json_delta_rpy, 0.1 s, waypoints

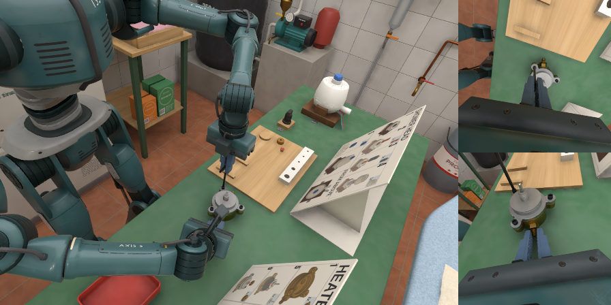R 496 -10 18, -10 79 -60, 99 13 0, 11. L 458 89 128, 1 -1 -100, 100 -8 1, 4. Base. Camera 640 -383 652, -26 68 -68, 88 46 12

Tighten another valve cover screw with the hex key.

{"right": {"position": {"x": -0.6, "y": -0.6, "z": 0.3}, "rotation": {"roll": -0.2, "pitch": -0.3, "yaw": -0.1}, "grip": 0.00}, "left": {"position": {"x": 0.0, "y": 0.0, "z": -1.0}, "rotation": {"roll": 0.1, "pitch": 0.0, "yaw": -0.3}, "grip": 0.00}, "base": {"forward": 0.4, "left": -0.6, "turn_left": 0.0}}
